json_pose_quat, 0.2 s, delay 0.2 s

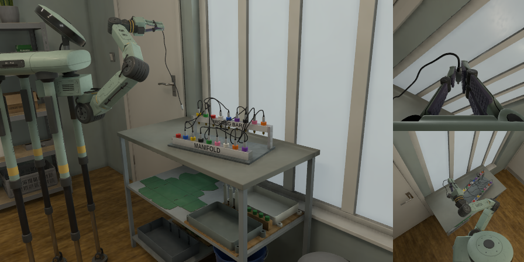R 586 240 1388, 91 42 -4, 27 -51 82, 11. Base. Camera 706 -1586 1313, 3 96 -27, 100 -4 -4
{"arm": {"position": [0.586, 0.240, 1.388], "rotation": [0.179, 0.552, 0.462, 0.671], "gripper": 0.011}, "base": [0.000, 0.000, 0.000]}

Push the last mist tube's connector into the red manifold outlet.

{"arm": {"gripper": 0.000}}
